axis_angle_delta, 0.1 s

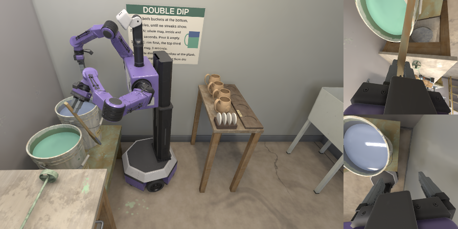R 437 -391 972, 0 0 -100, 0 -100 0, 94. L 465 218 993, 56 38 -74, -70 70 -17, 21. Base. Camera 255 1198 1629, -29 -75 -60, -95 32 5

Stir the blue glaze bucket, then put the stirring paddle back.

right position: 0.0 0.0 0.0
left position: -1.3 2.9 -5.9; rotation: -0.27 0.42 0.87 11.0; gripper: 0.0
